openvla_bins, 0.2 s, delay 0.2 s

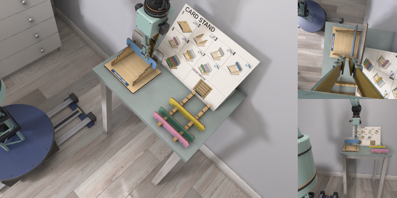R -3 -199 1025, -12 48 87, 71 -58 41, 14. Base. Camera 947, 14 -50 -86

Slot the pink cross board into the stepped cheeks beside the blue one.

143 167 115 126 127 128 20 128 128 128
